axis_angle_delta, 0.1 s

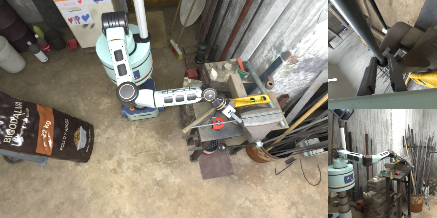R 627 553 1092, 57 67 -48, -64 0 -77, 20. Camera 896 146 2013, -40 4 -92, 15 99 -3

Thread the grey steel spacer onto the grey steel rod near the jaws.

position: -0.1 0.1 -0.1; gripper: 4.2
